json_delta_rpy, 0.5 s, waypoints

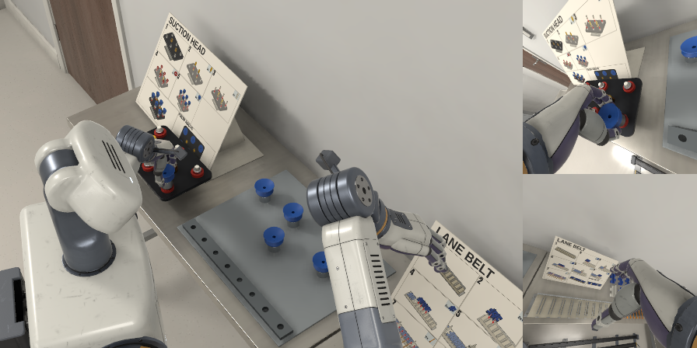R 500 -117 519, 0 0 -100, 100 0 0, 96, tips 15 -12 123, 21 106 124, 4 106 125, -13 107 122, -28 104 102. L 228 613 105, -1 -1 -100, -50 -87 1, 39, tips 15 -20 124, 24 -75 125, 6 -74 125, -9 -40 63, -21 -39 57. Base. Camera 122 -775 1445, 18 69 -70, 96 -28 -3

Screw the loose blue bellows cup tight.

{"right": {"position": {"x": 0.2, "y": -0.1, "z": 0.0}, "rotation": {"roll": -0.1, "pitch": 0.0, "yaw": 0.0}, "thumb": {"thumb_x": -0.1, "thumb_y": 0.0, "thumb_z": 0.0}}, "left": {"position": {"x": 0.2, "y": 0.3, "z": 1.5}, "rotation": {"roll": 0.4, "pitch": -0.8, "yaw": -52.4}, "grip": 0.26, "thumb": {"thumb_x": 0.4, "thumb_y": -5.4, "thumb_z": -1.0}, "index": {"index_x": -0.3, "index_y": 3.6, "index_z": -0.3}, "middle": {"middle_x": 0.0, "middle_y": 3.8, "middle_z": -0.4}, "ring": {"ring_x": 0.1, "ring_y": 0.0, "ring_z": -2.5}, "little": {"little_x": 0.2, "little_y": -0.5, "little_z": -3.0}}, "base": {"forward": 0.0, "left": -0.1, "turn_left": 0.0}}
